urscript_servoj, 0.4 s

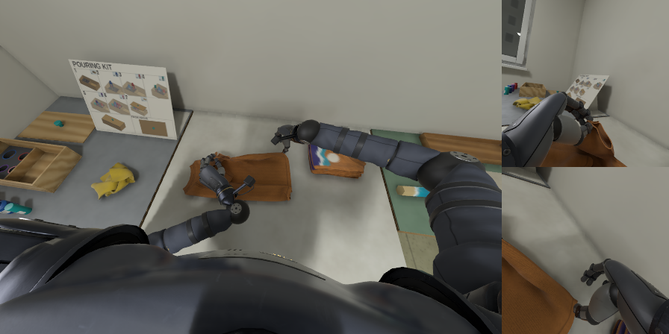R joints 66 32 -92 92 39 -50 52, 575 -61 53, 0 0 -100, 91 42 0, 43, tips 15 18 124, 23 76 125, 6 76 125, -10 40 66, -21 39 59. L joints 0 22 -56 112 -77 -102 134, 429 188 111, 88 20 -44, -6 -86 -51, 0, tips 17 -44 122, 24 -57 125, 6 -55 124, -10 -43 56, -22 -42 51. Torso joints 744. Base. Head 8 60. Camera 116 9 638, 49 7 -87, 14 -99 0
servoj([1.1509, 0.5499, -1.5999, 1.6120, 0.6833, -0.8772, 0.9145]) # right
rq_move(140) # right
set_thumb([0.015, 0.018, 0.124]) # right
set_index([0.023, 0.076, 0.125]) # right
set_middle([0.006, 0.076, 0.125]) # right
set_ring([-0.010, 0.040, 0.066]) # right
set_little([-0.021, 0.039, 0.059]) # right
servoj([0.0007, 0.3800, -0.9841, 1.9569, -1.3357, -1.7734, 2.3446]) # left
rq_move(255) # left
set_thumb([0.017, -0.044, 0.122]) # left
set_index([0.024, -0.057, 0.125]) # left
set_middle([0.006, -0.055, 0.124]) # left
set_ring([-0.010, -0.043, 0.056]) # left
set_little([-0.022, -0.042, 0.051]) # left
set_torso([0.744])
set_base([0.000, 0.000, 0.0000])
set_head([0.1409, 1.0486])

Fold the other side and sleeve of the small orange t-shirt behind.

servoj([1.1499, 0.5495, -1.6002, 1.6110, 0.6823, -0.8762, 0.9147]) # right
set_index([0.023, 0.076, 0.126]) # right
set_little([-0.021, 0.039, 0.058]) # right
servoj([-0.0088, 0.3713, -0.9774, 1.9490, -1.3517, -1.7729, 2.3513]) # left
set_thumb([0.018, -0.058, 0.116]) # left
set_index([0.022, -0.048, 0.122]) # left
set_middle([0.006, -0.049, 0.121]) # left
set_base([0.000, 0.000, -0.0003])
set_head([0.1428, 1.0471])
